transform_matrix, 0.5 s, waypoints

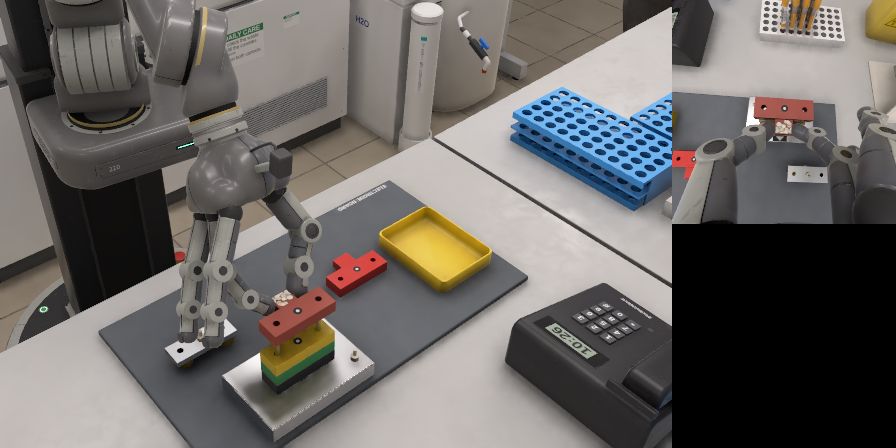R 666 -6 134, 58 3 -82, 14 -99 6, 20, tips 0 -24 175, 30 103 173, 0 20 177, -30 103 173. Base. Camera 1232 -297 769, -64 41 -65, 53 85 2
matrix: 0.803 0.143 0.578 0.666 0.153 -0.988 0.032 -0.006 0.576 0.063 -0.815 0.134; gripper: 0.020; thumb: 0.000 -0.024 0.175; index: 0.030 0.103 0.173; middle: 0.000 0.020 0.177; ring: -0.030 0.103 0.173
base: 0.000 0.000 0.000

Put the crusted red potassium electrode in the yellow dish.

matrix: 0.762 0.456 0.460 0.654 0.447 -0.884 0.136 0.068 0.469 0.102 -0.877 0.161; gripper: 0.005; thumb: 0.000 -0.012 0.171; index: 0.030 0.097 0.176; middle: 0.000 0.000 0.169; ring: -0.030 0.097 0.176
